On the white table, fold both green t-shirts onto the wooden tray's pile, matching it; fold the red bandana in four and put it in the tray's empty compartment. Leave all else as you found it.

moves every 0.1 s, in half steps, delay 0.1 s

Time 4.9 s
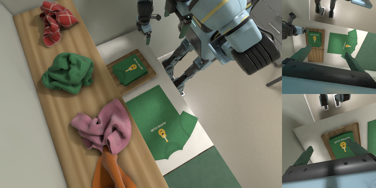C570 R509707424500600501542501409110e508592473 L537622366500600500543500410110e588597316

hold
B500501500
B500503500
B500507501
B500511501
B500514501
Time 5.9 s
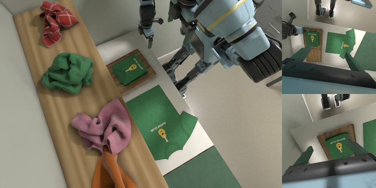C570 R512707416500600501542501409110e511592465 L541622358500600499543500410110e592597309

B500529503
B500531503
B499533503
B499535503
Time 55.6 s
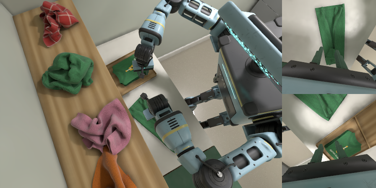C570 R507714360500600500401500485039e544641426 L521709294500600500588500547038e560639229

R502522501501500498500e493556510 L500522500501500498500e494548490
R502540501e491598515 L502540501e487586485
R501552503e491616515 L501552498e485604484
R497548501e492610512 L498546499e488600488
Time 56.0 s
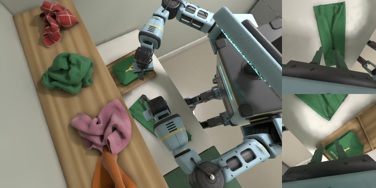C570 R508720360501600501401501485039e543652427 L521715294501600500588499547038e559649228

R500546500e495604506 L500544500e490596493
R499534502e496590503 L500534500e493580497
R497518501499500502500e497576501 L498518499499500502500e495566497
Re498552499 Le496544500
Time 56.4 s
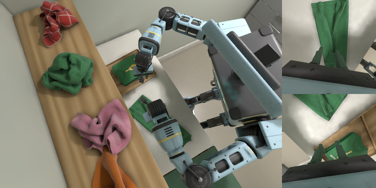C570 R508729361501600501401501485039e542674429 L521724294501600500588499547038e557669226

R500498500 L500498500
hold
hold
hold
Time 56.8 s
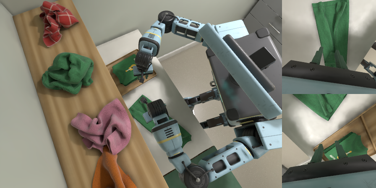C570 R507728360500600500401500485039e541680429 L521723294500600500588500547038e556674226

R501502498500504500503 L492504503500492500504
R502502496497510501500 L485504504500482500500
R501504494495514502500 L480506506501474498500
R502504492494516504500 L474508508501468498500
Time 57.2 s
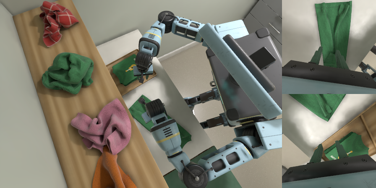C570 R508729360499600499401499489042e542681429 L519724294500600500584500555042e556674227

R502504490494518504500 L473510510500466500500
R502506490495520502500 L473510510500466500500
R502508492495520502500 L473510510501466498500
R502508490494518504500 L473512510501466498500
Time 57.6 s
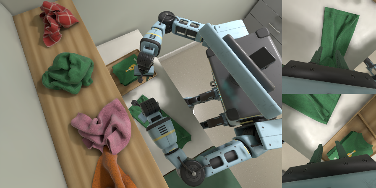C570 R508730358497600495400497503042e542682430 L513726296501600500567499574042e554675230

R502508490492518503500 L475512510500466500500
R502508490492518503500 L475514510500466500500
R503510488494518504500 L475514510500466500500
R503512488495518502500 L478514509500466500500
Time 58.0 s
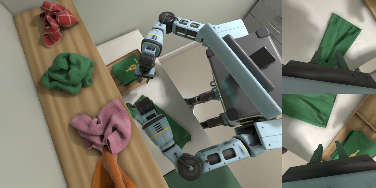C570 R509731356493599491402495517042e543684431 L508729298501600501546499589042e552677235

R502512486495518502500 L480512510501468498500
R502510486495516502500 L479514512501468498500
R504510486495516502500 L479516512500466500500
R503512488495518502500 L479516512500466500500
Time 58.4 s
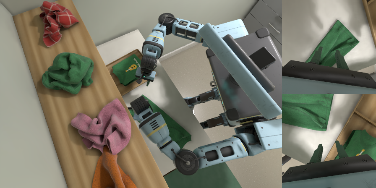C570 R509734353490599488405494530042e543686431 L503732301502600502523498597042e551678240

R504514486495518502500 L481516513501466498500
R504514486495516502500 L481516513501466498500
R504512486495514502500 L482516514501466498500
R502512486496514500500 L482516514499466497500
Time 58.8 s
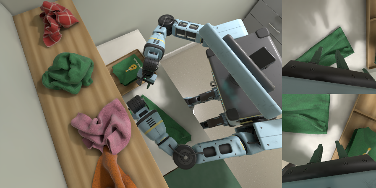C570 R510737350487598485409494542042e543688430 L499735303502600503497497600042e550680245

R503514484496514500500 L484518515499466497500
R503516484496514500500 L485520513500468500500
R501518483496514498500 L487520514501468498500
R500518480496512498500 L487520514499466497500
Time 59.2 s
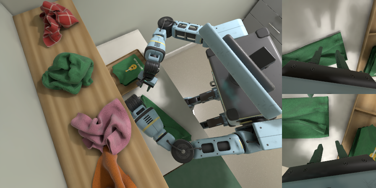C570 R511740347485598484414496551042e543691429 L496739306503600503473498596042e549682250

R499520479498512499500 L486522516499466497500
R499522479498512499500 L486524516499466497500
R498522477496512498500 L486524516501466498500
R498524475496512498500 L486524516501466498500
